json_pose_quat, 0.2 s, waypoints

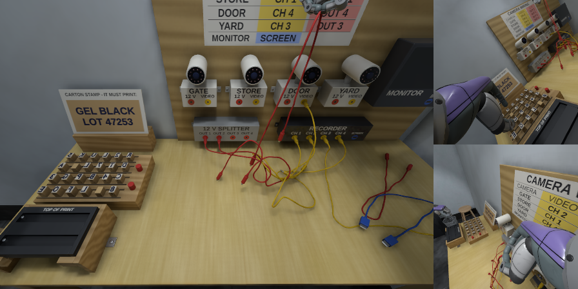R 571 -182 465, -44 28 -85, 75 64 -17, 0, tips 18 38 107, 19 51 109, 6 45 62, -10 43 56. L 381 460 222, 35 -14 -93, -86 35 -38, 17, tips 15 -24 124, 16 -69 125, 6 -43 74, -10 -40 66. Base. Head 0 43. Camera 177 0 516, 74 0 -68, 0 -100 0
{"right": {"position": [0.571, -0.182, 0.465], "rotation": [0.268, -0.424, -0.865, -0.032], "gripper": 0.000, "thumb": [0.018, 0.038, 0.107], "index": [0.019, 0.051, 0.109], "middle": [0.006, 0.045, 0.062], "ring": [-0.010, 0.043, 0.056]}, "left": {"position": [0.381, 0.460, 0.222], "rotation": [0.109, -0.546, 0.815, -0.158], "gripper": 0.017, "thumb": [0.015, -0.024, 0.124], "index": [0.016, -0.069, 0.125], "middle": [0.006, -0.043, 0.074], "ring": [-0.010, -0.040, 0.066]}, "base": [0.000, 0.000, 0.000], "head": [-0.001, 0.742]}

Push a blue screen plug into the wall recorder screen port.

{"right": {"thumb": [0.020, 0.053, 0.098], "index": [0.023, 0.037, 0.098], "middle": [0.006, 0.045, 0.063]}, "left": {"thumb": [0.015, -0.025, 0.124], "index": [0.015, -0.069, 0.125], "ring": [-0.010, -0.040, 0.067]}}
